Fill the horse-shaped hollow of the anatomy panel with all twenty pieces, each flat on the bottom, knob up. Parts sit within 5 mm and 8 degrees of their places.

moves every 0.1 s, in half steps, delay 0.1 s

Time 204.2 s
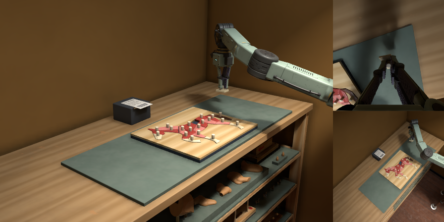C520 R567630692500600500582500557009e592586610

R438500376501426498500e483494392
R436502374501422498500
R438502374498424499500
R437500372498424499500
R437500372498424499500
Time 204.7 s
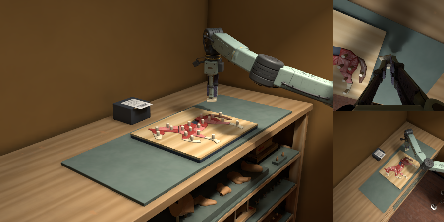C520 R550630659500600501527499596009e588584581

R438500374498426499500
R441502379498428499500
R448502396498436499500
R458502412498448499500
R471502439498464501500
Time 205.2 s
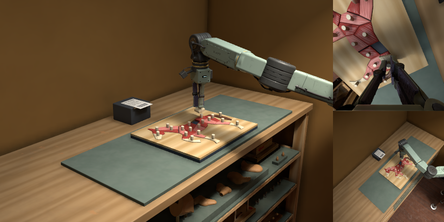C520 R535630628501600501464500593009e592582561

R481506461499476502500
R491508483500488500500
R496508493
R498506499
R499504502
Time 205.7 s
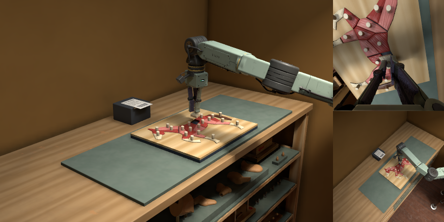C520 R532632621501600500450500587009e593583556

hold
R500502500
hold
R500500500
hold
R500502500500498500500
R498506499
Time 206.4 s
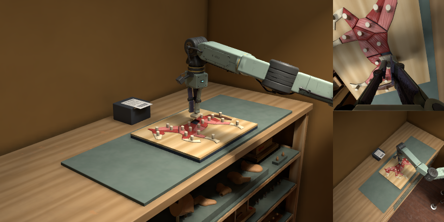C520 R532633621501600500450500587009e593583556

R498510499500496500500
R498514499
R500518500
R500522500
R500522500
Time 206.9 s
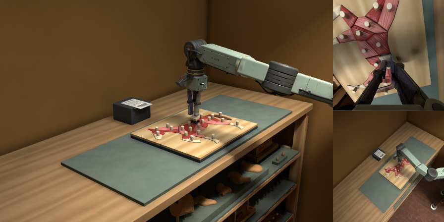C520 R531636621501600500448500586009e592584556

R500518500
R500514500
R500510500
R500508500
R500506500
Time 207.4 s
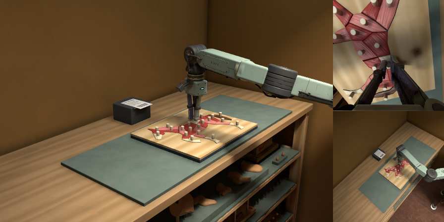C520 R531640621501600500448500586009e592586555

hold
hold
R500502500500500500512
hold
hold
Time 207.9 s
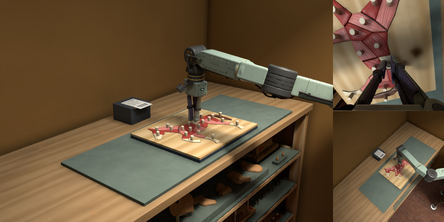C520 R531641621501600500448500586014e592586555

hold
R500490500
R500472500
R500446500
R500420500
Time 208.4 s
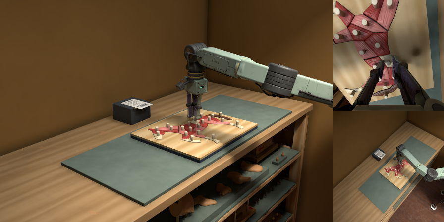C520 R531637621501600500448500586021e592585555

R503406503500500500519
R513406506
R529422513
R553448527
R580472539
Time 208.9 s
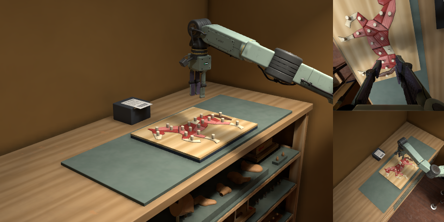C520 R536615623500600501448500586039e595575559

R604490551e514484483
R620498558e500506485
R631500563e497506495
R628500560e502492507
R622500558e492504519
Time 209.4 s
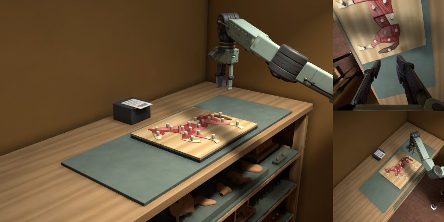C520 R565612638500600500448500586040e598572556

R604500549e484514524
R578502539
R553502527
R531500516
R513500506
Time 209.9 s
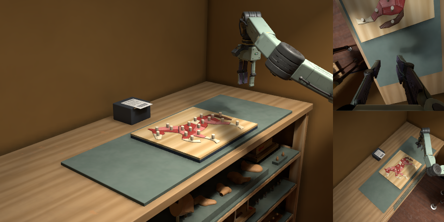C520 R587612648500600500448500586040e597572560

hold
R500500500
hold
hold
hold
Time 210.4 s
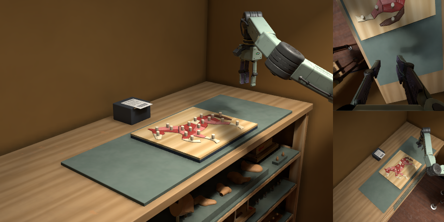C520 R588612648501600501448500586040e597571561

hold
hold
hold
hold
hold
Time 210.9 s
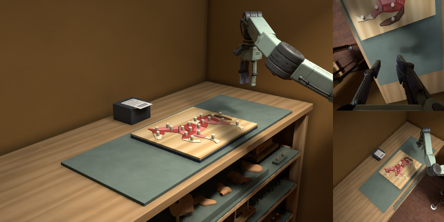C520 R588612648501600501448500586040e597571561

done
